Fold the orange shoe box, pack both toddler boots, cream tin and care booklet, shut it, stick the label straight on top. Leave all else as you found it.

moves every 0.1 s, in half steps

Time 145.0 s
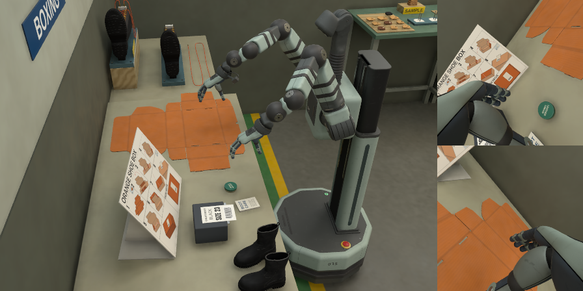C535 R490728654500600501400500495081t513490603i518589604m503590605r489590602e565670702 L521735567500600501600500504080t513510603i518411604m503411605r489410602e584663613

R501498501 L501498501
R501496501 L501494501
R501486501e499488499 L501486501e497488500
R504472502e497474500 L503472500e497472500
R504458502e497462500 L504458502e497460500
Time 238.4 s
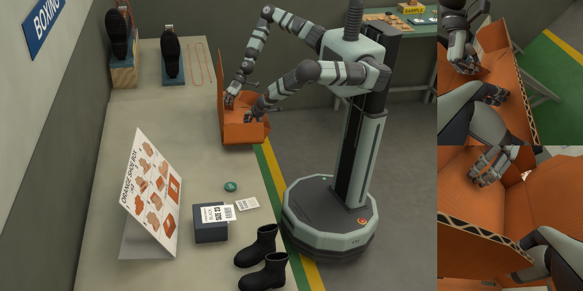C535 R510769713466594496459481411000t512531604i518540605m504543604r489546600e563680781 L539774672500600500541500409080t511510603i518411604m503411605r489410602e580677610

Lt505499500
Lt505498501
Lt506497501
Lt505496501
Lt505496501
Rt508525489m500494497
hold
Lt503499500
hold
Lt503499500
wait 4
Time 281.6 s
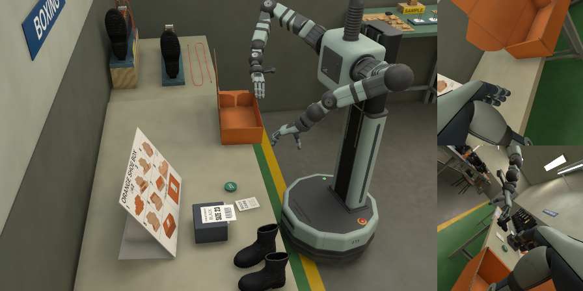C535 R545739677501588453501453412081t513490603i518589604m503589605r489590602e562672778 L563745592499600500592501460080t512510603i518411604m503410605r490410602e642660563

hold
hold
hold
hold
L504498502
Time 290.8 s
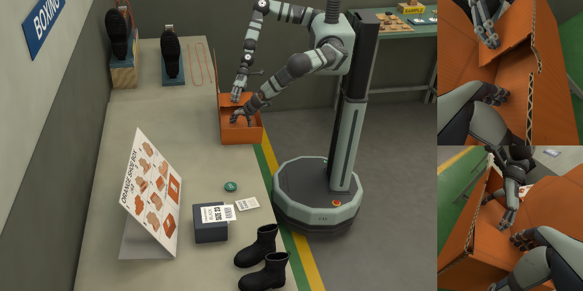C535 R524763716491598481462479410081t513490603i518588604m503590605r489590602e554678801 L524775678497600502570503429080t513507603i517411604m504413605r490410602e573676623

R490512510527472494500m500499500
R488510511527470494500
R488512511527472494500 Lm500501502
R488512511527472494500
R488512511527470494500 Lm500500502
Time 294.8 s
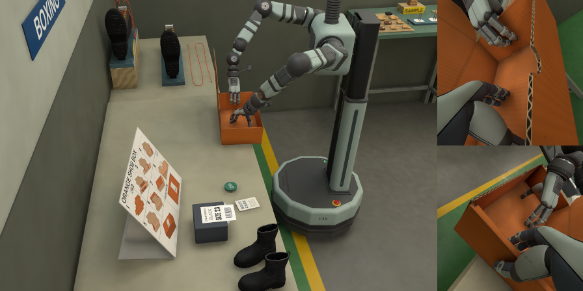C535 R519767721499598517503517402021t516530605i523564607m503564608r488562603e554673781 L524776678498600501570502429080t513506603i517411604m503407605r490410602e573675624

R497502506497500500500t501530484i495475492m500488495r501494498 L509520495
R494502508492500500500t502531483r500496499 Lm500501500
R494502508486502500500 Lm500502501
R496500507482502501500t502529484 Lm500503501
R496500504480502499500t501527485r500496499 Lm501504501
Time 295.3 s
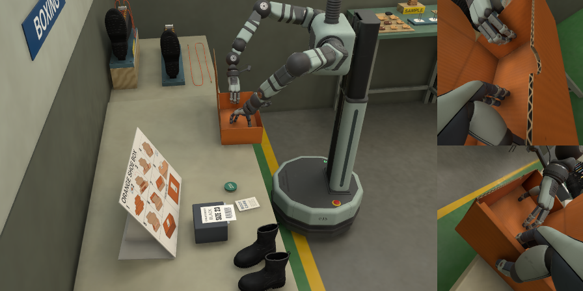C535 R520768722500600508503508400012t516535603i519558606m503559605r489559602e553675786 L524776678498600501570502429080t513506603i517411604m503405605r490410602e573675624

R496498501480500499500t502525487m500493498 Lm501505501
R496496498480500499500r501497499 Lm501506501
R497496497479500501500 Lm502506502
R499496496479500501500t501520489r501497500 Lm502507502
R499496496479500501500 Lm502508502
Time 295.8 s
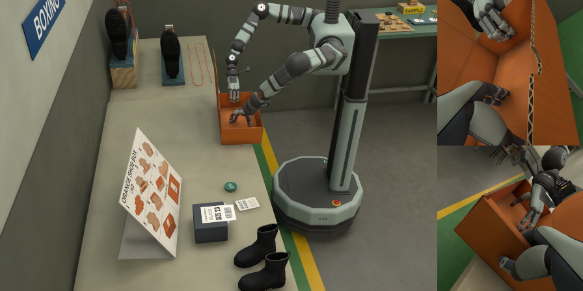C535 R519768723501600491503491400004t516538602i518554605m503556604r490557601e553680794 L524776678498600501570502429080t513508603i517411604m502406604r490410602e573675624

R499496496482502501500 Lm502509502
hold
R497494494494500500500i499485495r500496499 Lm502510502
Lm502511503
hold
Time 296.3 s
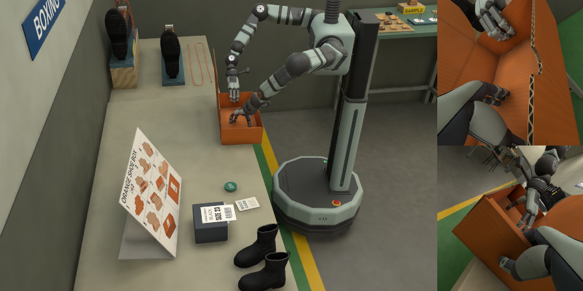C535 R519768723502599483503483401004t516539602i519554605m503556604r489557602e553683798 L524776678498600501570502429080t513508603i517411604m503407604r490410602e573675624

R499494493 Lm503512503
Lm503513503
hold
Lt500498500m502514502
R499494493501500501500t500516492i499487495m500498499 Lm502514502
R497496491510500502500t500512494i499489496m500499500 Lm502514502
R499496490518500502500t499510496i499490497m500501500
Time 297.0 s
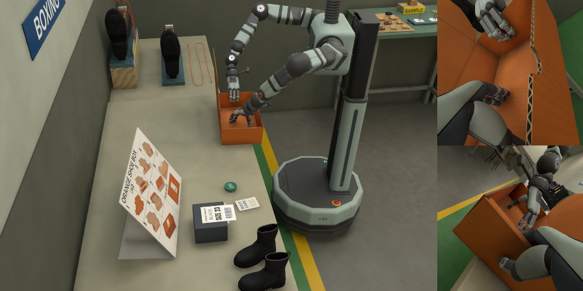C535 R519768723501599488504488401005t516538602i519554605m503556604r489556602e553682796 L524776678497600501570503429080t513508603i517411604m504411605r490410602e573676623

R499498490524500502500t499508496i499491497r500497499 Lm502512502
R499502490521500502500t499507497i499492497m500501500
R499506493513500502500i500493498m501499500 L511520495m501509502
R499512496t499507497i500494498
R497518497r500499500 Lm500505503
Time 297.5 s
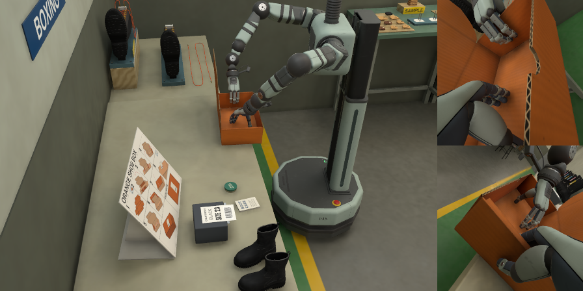C535 R519769722500600500504500400006t515535603i519553605m504556604r489555601e553678789 L524775678497600501570503429080t513507603i517411604m504415605r490410602e573676623

R500522497t499508497i499495499 Lm500504503
R500524497i499496499m500501500 Lm500503503
R501524499 Lm500502502
R501524499 Lm500501502
R501524499e497522500 Lm500500502
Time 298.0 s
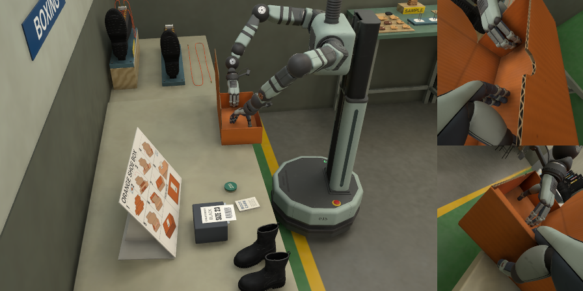C535 R519773722499600500503500400007t514535603i518553605m504557604r489554601e552681789 L524775678496600502570504429080t513507603i517411604m504415606r490410602e573676623

R501524499 Lm500499501
R501526499t499509497i499495499 Lm500498501
Rt501510496i499494498 Lm500498501
Lm500497501
Lt502500500
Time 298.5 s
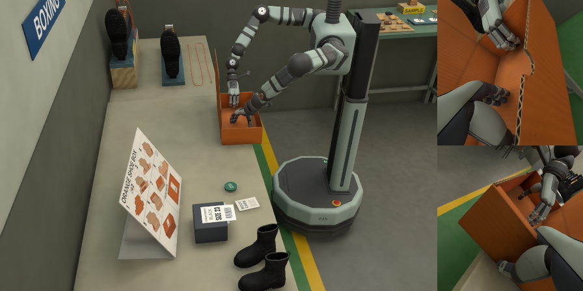C535 R519774721499600500504500400008t513534603i518551604m504557604r489554601e552682788 L524775678497600502570504429080t512506603i517411604m504414606r490410602e573676623

Lm500496501
Lm500495500
Lm500494500
R501524501
R501532501 Lt503501500m500493500
R503538503
R503538503 Lm500492500
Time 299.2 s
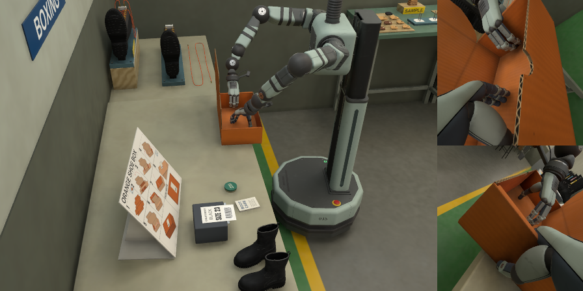C535 R519775721498600499504499400008t514533603i518550604m504557604r489554601e552683788 L525775678497600501570503429080t513506603i517411604m503412606r490410602e573676623

hold
hold
Lt503500500m500497500
Lm500499500
Lm500501500
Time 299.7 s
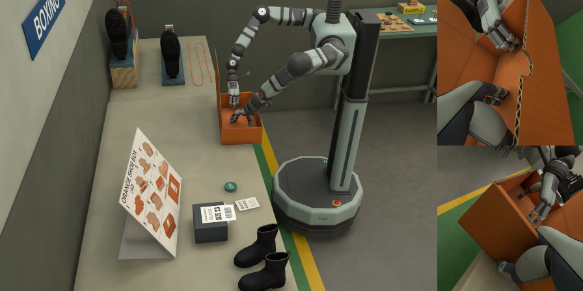C535 R519775721498600499504499400008t514533603i518550604m504557604r489554601e552683788 L525776678498600501570502428080t513506603i517411604m503405605r490410602e572676624

Lm500502500
Lm500504501
hold
Lm501506501
Lm501506502
Lm501507502
Lm500508502
Lt503500500m500509502
Lm500510502
Lm501511502
hold
Lm501512503
Rt500507498i500498500
Rt500501500i500499500 Lm500513503
